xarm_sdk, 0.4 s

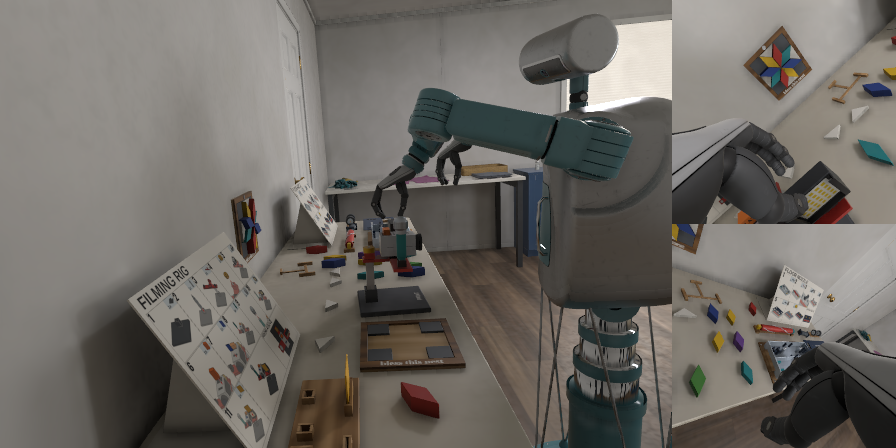R 408 -278 286, 0 0 -100, 82 -57 0, 31, tips 15 24 124, 24 69 126, 7 70 125. L 533 -15 230, 3 1 -100, -93 -35 -3, 34, tips 15 -22 124, 23 -71 126, 6 -71 125. Base. Camera 193 1166 454, 39 -90 -19, -92 -38 -8
right.set_servo_cartesian([407.8, -278.1, 285.7, 180.0, -0.3, 55.3])
right.set_gripper_position(274)
right.move_thumb(15.1, 23.8, 124.1)
right.move_index(23.8, 69.3, 125.7)
right.move_middle(6.6, 70.1, 125.4)
left.set_servo_cartesian([533.4, -15.4, 230.4, -178.3, -0.1, -69.2])
left.set_gripper_position(301)
left.move_thumb(15.4, -22.2, 124.2)
left.move_index(23.2, -71.2, 125.7)
left.move_middle(6.2, -71.1, 125.0)
base.move(0.0, 0.0, 0.0)

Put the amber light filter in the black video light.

right.set_servo_cartesian([407.8, -278.1, 285.7, 179.9, -0.3, 55.3])
right.set_gripper_position(277)
right.move_thumb(14.4, 23.8, 124.1)
right.move_index(23.8, 69.3, 125.6)
right.move_middle(6.6, 70.2, 125.4)
left.set_servo_cartesian([529.7, 13.3, 263.0, -178.3, -0.1, -69.3])
left.set_gripper_position(240)
left.move_thumb(14.6, -24.5, 124.3)
left.move_index(24.0, -66.9, 125.7)
left.move_middle(6.2, -70.3, 125.0)
base.move(0.2, 0.0, 0.0)
